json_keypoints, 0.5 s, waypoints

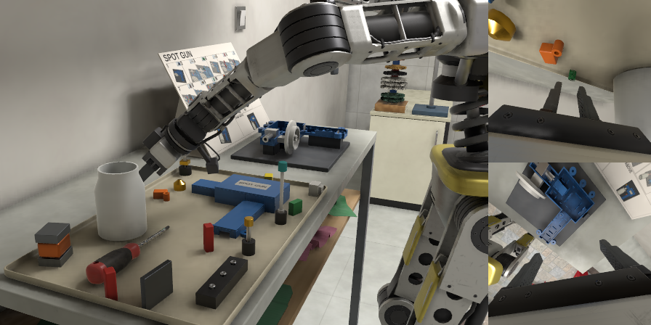R 329 -309 221, 0 0 -100, 71 -71 0, 110. L 649 227 52, 71 4 -70, -6 100 0, 31. Base. Camera 261 1069 391, 19 -93 -31, -98 -20 1
{"right": {"points": [329.3, -309.0, 341.0, 283.6, -263.1, 220.9, 375.3, -355.2, 221.1]}, "left": {"points": [563.6, 221.7, 136.9, 647.1, 252.0, 52.3, 650.2, 201.3, 52.4]}, "base": [0.0, 0.0, 0.000]}

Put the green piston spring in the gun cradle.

{"right": {"points": [329.5, -309.4, 341.2, 283.8, -263.4, 221.1, 375.4, -355.6, 221.3]}, "left": {"points": [563.7, 222.1, 104.5, 647.1, 252.5, 19.9, 650.2, 201.8, 20.0]}}
